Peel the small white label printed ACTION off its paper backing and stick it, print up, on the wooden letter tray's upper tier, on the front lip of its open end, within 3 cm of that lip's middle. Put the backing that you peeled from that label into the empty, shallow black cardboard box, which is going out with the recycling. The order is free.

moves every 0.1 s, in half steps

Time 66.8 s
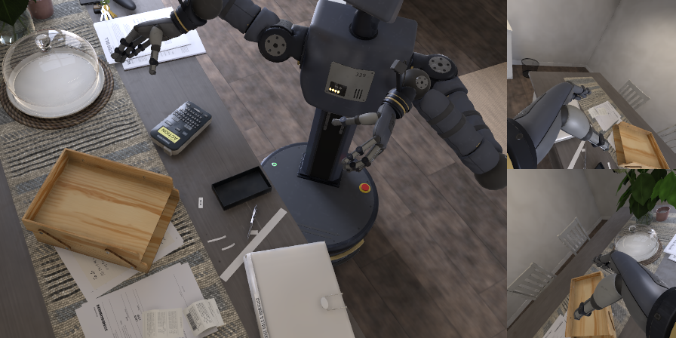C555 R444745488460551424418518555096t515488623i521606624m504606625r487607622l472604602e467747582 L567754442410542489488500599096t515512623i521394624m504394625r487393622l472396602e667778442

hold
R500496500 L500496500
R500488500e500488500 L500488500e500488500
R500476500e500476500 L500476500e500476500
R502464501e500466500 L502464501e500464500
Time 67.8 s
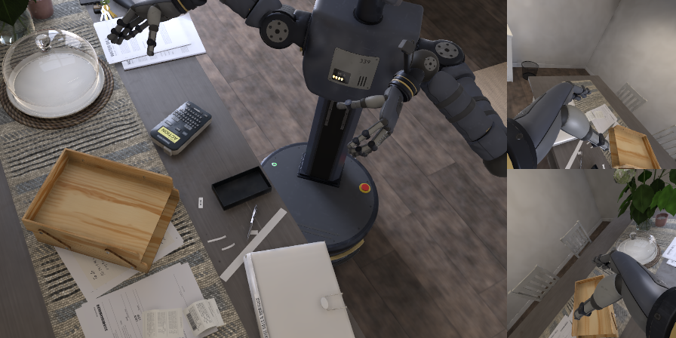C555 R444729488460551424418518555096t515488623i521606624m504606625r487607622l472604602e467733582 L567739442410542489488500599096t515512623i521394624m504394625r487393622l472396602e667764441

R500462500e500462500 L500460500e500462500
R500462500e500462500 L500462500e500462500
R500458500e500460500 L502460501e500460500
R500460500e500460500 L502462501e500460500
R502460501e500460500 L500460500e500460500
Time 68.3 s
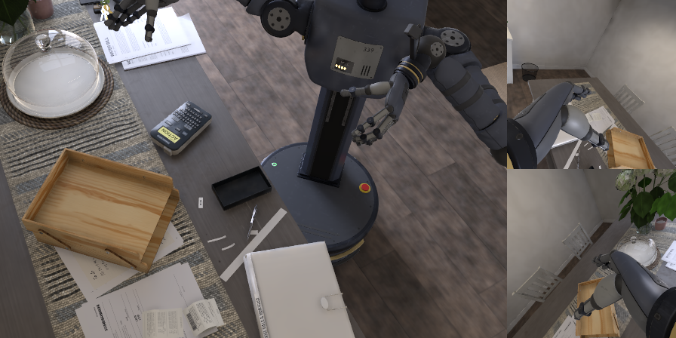C555 R444718488460551424418518555096t515488623i521606624m504606625r487607622l472604602e467722582 L567728442410542489488500599096t515512623i521394624m504394625r487393622l472396602e667753441

R502460501e500460500 L500460500e500460500
R500460500e500460500 L499458502e500458500
R500462500e500460500 L499460502e500460500
R500460500e500460500 L500462500e500462500
R500460500e498462499 L500462500e500462500
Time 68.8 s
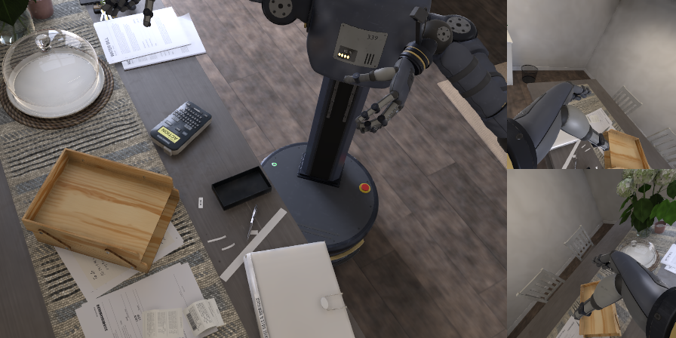C555 R444708488460551424418518555096t515488623i521606624m504606625r487607622l472604602e467711582 L567718442410542489488500599096t515512623i521394624m504394625r487393622l472396602e667742441

R500458500e500460500 L500460500e500460500
R500462500e500462500 L500462500e500462500
R500470500e497468501 L502470501e502468501
R502482501e494480499 L502480501e504478502
hold
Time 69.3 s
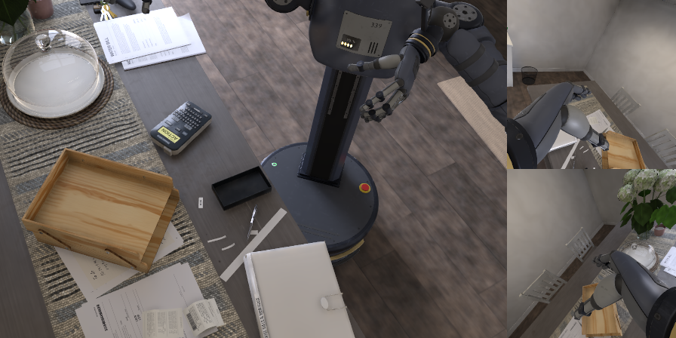C555 R444700488460551424418518555096t515488623i521606624m504606625r487607622l472604602e467703582 L567710442410542489488500599096t515512623i521394624m504394625r487393622l472396602e667733441

hold
hold
hold
R500498500 L500498500
Rt502501500i500501500
Rt524515503i501509496m500505499r500501500
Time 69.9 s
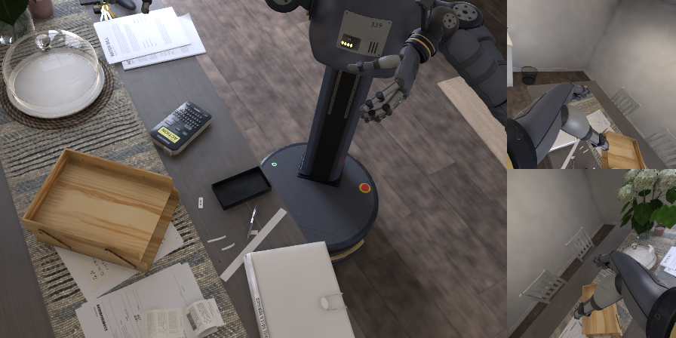C555 R444700488460551424418518555096t517489624i521606624m504607625r487607622l472604602e467703581 L567709442410542489488500599096t515512623i521394624m504394625r487393622l472396602e667733441

Rt552545494i502520490m500517497r499510496l499503498
Rt556573475i505535476m500530490r498521491l496505496
Rt526587457i505531475m500536481r496525487l491512490
Rt491571459i503516485m501527482r496524483l489518483
Ri501505494
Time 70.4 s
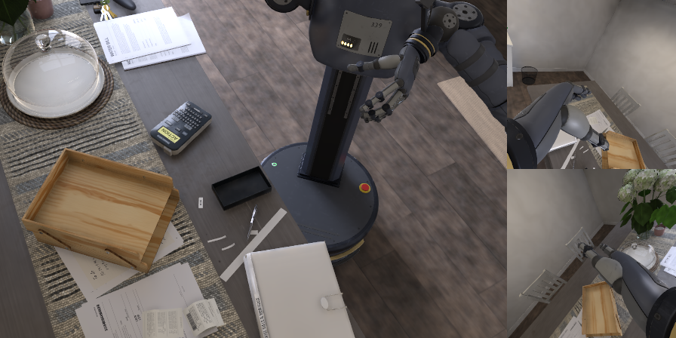C555 R444700488460551424418518555039t569593580i526643598m504650605r483638604l462618591e467703582 L567709442410542489488500599096t515512623i521394624m504394625r487393622l472396602e667733441

Rt485515492i500500499m500503497r499506495l497504496
Rt492502502i501494506m500487510r500497503l499502498
Rt492493510i502487512m500438522r502468519l501486511
Rt487485515i502475519m501398492r505416509l508446515
Rt479481513i502479514m501412448r507404465l516420487
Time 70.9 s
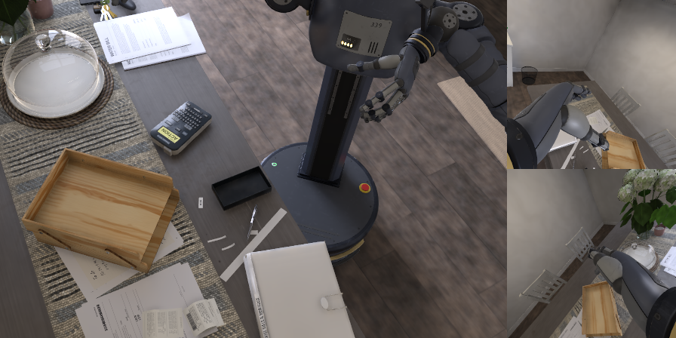C555 R444700488460551424418518555000t549590590i529623614m504561613r486575619l466580608e467703582 L567709442410542489488500599096t515512623i521394624m504394625r487393622l472396602e667733441

Rt480488508i500482510r505437441l514438454
Rt487494502r502482454l511477452
Rt496497500
Rt500497501i500498501m500501494r500500494
Rt501497501r500502495
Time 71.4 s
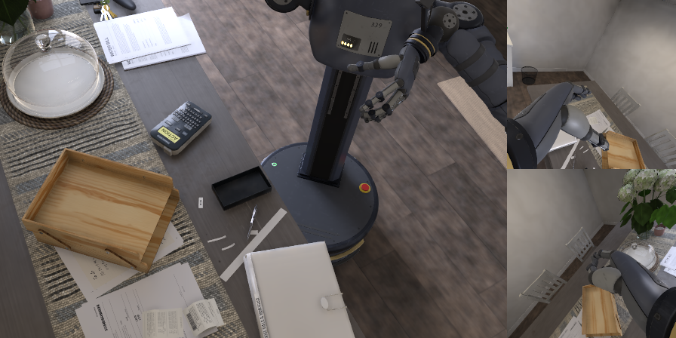C555 R444700488460551424418518555000t533580594i528610621m506540567r490536562l478537555e467702581 L567709442410542489488500599096t515512623i521394624m504394625r487393622l472396602e667733441

Rt500498500m500500497r500500498 Li499500500m500510500r500504501
Rr500501499 Li497500500m500534493r500524499l501512505
Li495500500m501554471r501557481l505543504
Rr500501499 Li495500500m502547457r502558455l507562480
Lm502524463r503535451l505548456
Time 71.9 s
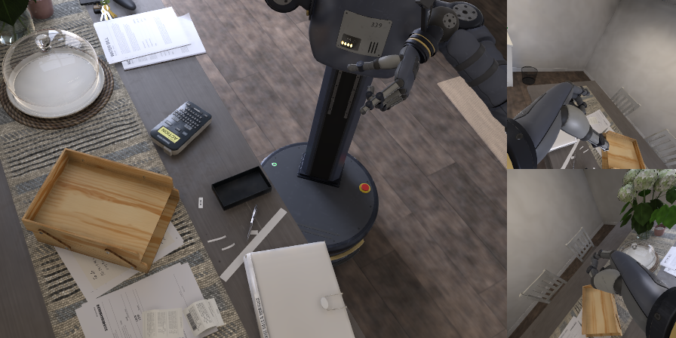C555 R444700488460551424418518555000t533578594i529610621m506540564r490538559l478537555e467702581 L567709442410542489488500599073t515512623i516395624m505453589r489457589l478454594e667733441

Lm501507482r501510470l502519459
Lm500502493r501501490l500501478
Lm500501495l500499493
Lm500500496r500499496l501499496
Lr500499496
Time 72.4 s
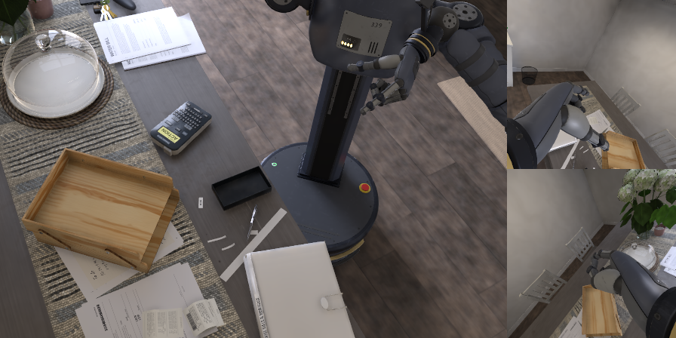C555 R444700488460551424418518555000t533578594i529610621m506540564r490538559l478537555e467702581 L567709442410542489488500599072t515512623i515395624m506457575r490460569l479461561e667733441

Lr500500498
Lr500500499
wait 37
Re492510492
Re478530480
Re473540473
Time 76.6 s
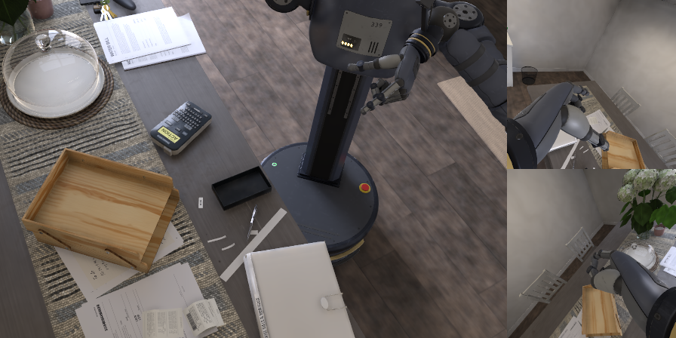C555 R445700488460551424418518555000t533578594i529610621m506540564r490538559l478537555e465705580 L567709442410542489488500599072t515512623i515395624m506456575r490460567l479461559e667733441

Re476538470
Re480534471
Re483530475
Re486524477
Re489520480
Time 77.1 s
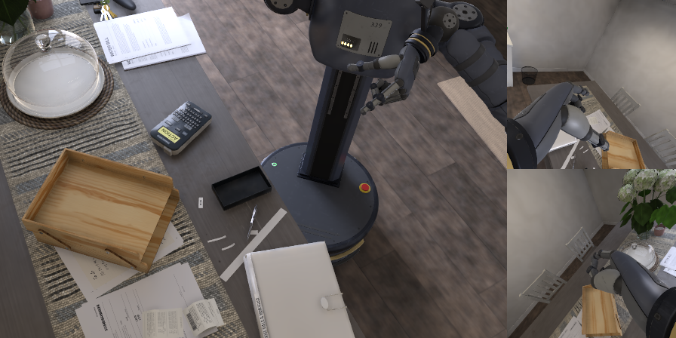C555 R444700488460551424418518555000t533578594i529610621m506540564r490538559l478537555e459714573 L567709442410542489488500599072t515512623i515395624m506456575r490460567l479461559e667733441

Re491518481
R501504498498500499500 L500504500t500496501i500509502
R502520496490502493500 L494516504504500500500t500488502i500517502
R503538493479506484500 L488530508510500502500t500489501i500516501
R503564488467510475500 L482546512516498503500t500488500i500511500
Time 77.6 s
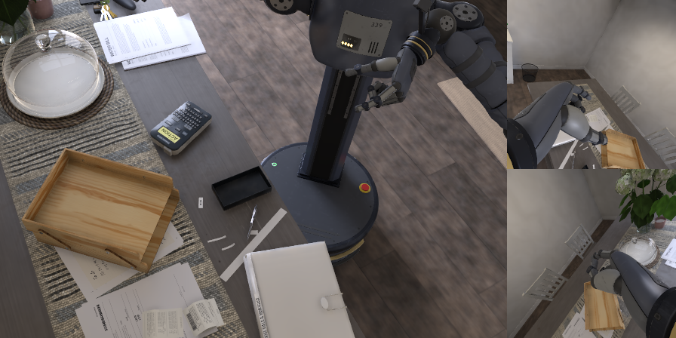C555 R445704487461547421421527555000t533578594i529610621m506540564r490538559l478537555e457720570 L566713442410542491488496599054t515502625i515410626m506456575r490460567l479461559e666735441

R503582484460512467500 L477560514520498504500t500490500i500511500
R505588485459514464500 L476566516520498504500t500489500i500511500
R510586487460518463500 L479568517521500503500t500489500i500511500
R515584487462520462500e503574503 L483568519521500503500t500490500i500512500
R516580488462520462500e508570506 L485568520520498504500t500490500i500513500
